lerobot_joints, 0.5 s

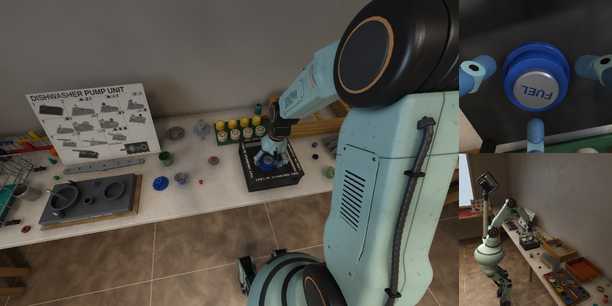R joints 5 23 118 2 32 -51, 409 -32 58, -1 1 -100, 71 71 0, 77, tips 0 -47 147, 40 23 146, -40 23 146. Torso joints 275. Base. Head -10 55. Camera 44 197 674, 57 -10 -82, -17 -98 0
{"j1.pos": 4.6, "j2.pos": 22.6, "j3.pos": 117.6, "j4.pos": 2.2, "j5.pos": 32.5, "j6.pos": -51.5, "grip.pos": 54, "thumb_x.pos": 0.0, "thumb_y.pos": -46.7, "thumb_z.pos": 146.7, "index_x.pos": 40.2, "index_y.pos": 23.1, "index_z.pos": 146.3, "middle_x.pos": -40.4, "middle_y.pos": 23.4, "middle_z.pos": 146.1, "t1.pos": 274.8, "forward.pos": 0.0, "left.pos": 0.0, "turn_left.pos": 0.0, "pan.pos": -10.0, "tilt.pos": 54.9}

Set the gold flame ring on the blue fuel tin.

{"j1.pos": 4.7, "j2.pos": 16.1, "j3.pos": 115.9, "j4.pos": 1.8, "j5.pos": 40.8, "j6.pos": -51.1, "grip.pos": 55, "thumb_x.pos": 0.0, "thumb_y.pos": -46.7, "thumb_z.pos": 146.8, "index_x.pos": 40.5, "index_y.pos": 23.4, "index_z.pos": 146.3, "middle_x.pos": -40.6, "middle_y.pos": 24.2, "middle_z.pos": 146.0, "t1.pos": 274.8, "forward.pos": 0.0, "left.pos": 0.0, "turn_left.pos": 0.0, "pan.pos": -9.9, "tilt.pos": 55.0}
